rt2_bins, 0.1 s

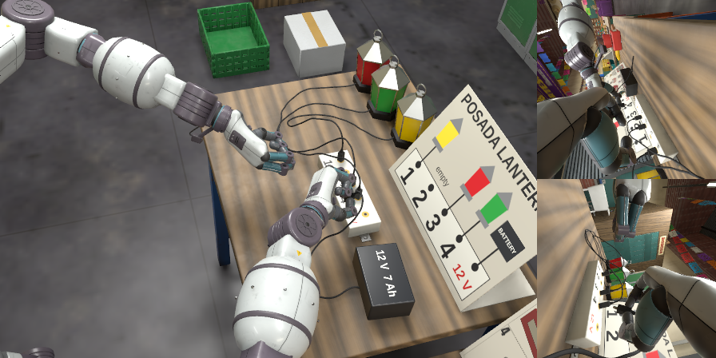R 915 40 118, 81 2 -59, 25 89 38, 1, tips 24 42 133, 27 71 136, 9 56 78. L 825 208 126, 91 0 -41, -1 100 -2, 12, tips 24 -36 133, 26 -81 135, 9 -54 93. Base. Camera 438 -676 1164, 23 60 -76, 94 -34 1

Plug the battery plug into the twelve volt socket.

0 137 127 127 115 116 143 255 128 128 128 128 128 128 128 128 128 128 128 128 128 128 128 230 128 128 128 128 128 128 128 128 128 128 128 128
